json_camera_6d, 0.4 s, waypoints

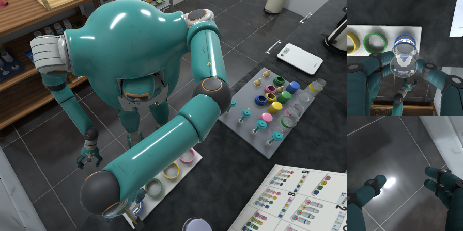R -489 289 1058, -26 82 50, -91 -5 -40, 61, tips 0 -39 145, 12 39 146, -12 39 146. L -131 255 525, -2 50 86, -73 58 -36, 32, tips 0 24 145, 12 -25 147, -12 -25 147. Base. Camera 1536, 3 -51 -86
{"right": {"position": [-0.489, 0.289, 1.058], "rotation": [0.309, 0.565, -0.765, -0.914, -0.047, -0.403], "gripper": 0.061, "thumb": [0.000, -0.039, 0.145], "index": [0.012, 0.039, 0.146], "middle": [-0.012, 0.039, 0.146]}, "left": {"position": [-0.131, 0.255, 0.525], "rotation": [0.682, 0.638, -0.358, -0.732, 0.581, -0.356], "gripper": 0.032, "thumb": [0.000, 0.024, 0.145], "index": [0.012, -0.025, 0.147], "middle": [-0.012, -0.025, 0.147]}, "base": [0.000, 0.000, 0.000]}

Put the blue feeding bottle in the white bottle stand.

{"right": {"position": [-0.489, 0.289, 1.059], "rotation": [0.309, 0.565, -0.766, -0.914, -0.047, -0.403], "gripper": 0.061, "thumb": [0.000, -0.039, 0.145], "index": [0.012, 0.039, 0.147], "middle": [-0.012, 0.039, 0.147]}, "left": {"position": [-0.132, 0.266, 0.543], "rotation": [0.682, 0.639, -0.357, -0.731, 0.580, -0.359], "gripper": 0.017, "thumb": [0.000, 0.011, 0.141], "index": [0.012, -0.014, 0.144], "middle": [-0.012, -0.014, 0.144]}, "base": [0.000, 0.000, 0.000]}
